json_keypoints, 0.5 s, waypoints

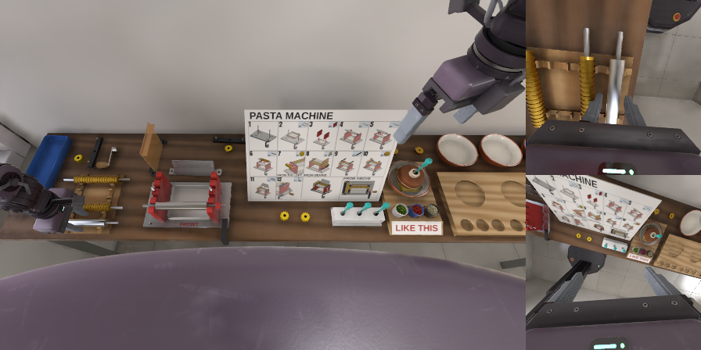R 377 -276 438, 0 0 -100, 34 -94 0, 110. L 334 541 39, 0 0 -100, -100 0 0, 38. Base. Head 0 63. Camera 119 2 767, 45 0 -89, 0 -100 0
{"right": {"points": [376.9, -276.2, 558.1, 354.4, -215.2, 438.1, 398.9, -337.3, 438.1]}, "left": {"points": [334.2, 540.7, 158.5, 305.0, 540.6, 38.5, 363.4, 540.7, 38.5]}, "base": [0.0, 0.0, 0.000], "head": [-0.001, 1.099]}

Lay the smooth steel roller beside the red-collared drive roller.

{"right": {"points": [375.9, -276.5, 558.2, 353.6, -215.3, 438.3, 398.2, -337.4, 438.2]}, "left": {"points": [333.9, 540.5, 151.9, 323.7, 540.3, 31.9, 344.0, 540.3, 31.9]}, "base": [-0.1, 0.0, 0.000]}
